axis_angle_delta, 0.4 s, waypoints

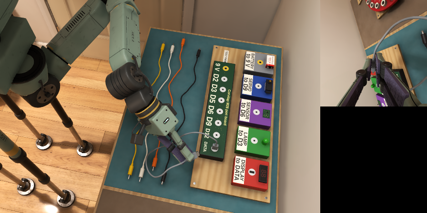R 708 -138 1015, 68 -36 -65, -57 30 -76, 8. Base. Camera 712 -429 1786, -11 47 -88, 98 21 -1

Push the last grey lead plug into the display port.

position: 6.1 1.0 0.6; rotation: -0.69 0.09 0.72 37.6; gripper: 0.0
base: 0.0 0.0 0.0
